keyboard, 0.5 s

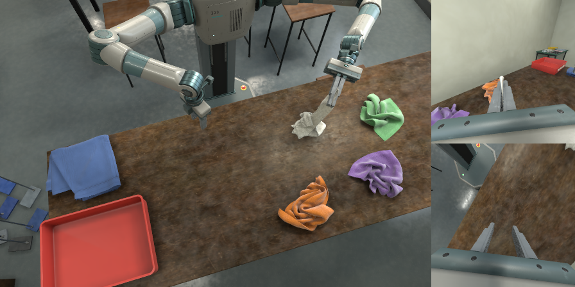R -109 1016 550, 0 100 0, 65 0 -76, 50. L 411 938 576, -38 26 -89, -93 -13 35, 3. Base. Camera 1238, -4 91 40, 100 4 0

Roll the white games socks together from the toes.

R> a57 f5 w17 q2 L> a13 r55 w13 e2 l1 x3
